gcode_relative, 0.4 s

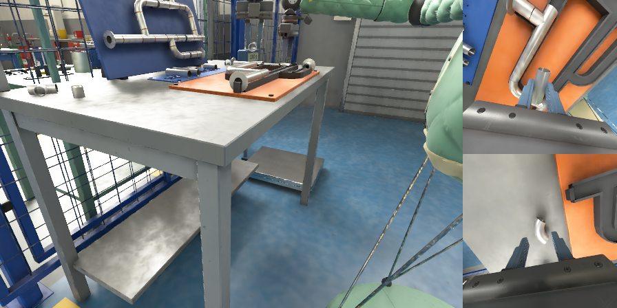R 726 -531 861, 0 0 -100, -10 99 0, 46. L 675 -183 911, 1 0 -100, -88 -48 0, 24. Camera 182 568 943, 55 -72 -43, -79 -61 1

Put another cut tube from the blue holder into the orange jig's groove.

T1 G91 G1 X-0.1 Y-0.2 Z0.0
T2 G91 G1 X-61.7 Y6.6 Z-28.7 A-0.1 B0.2 C-15.7 S0.2
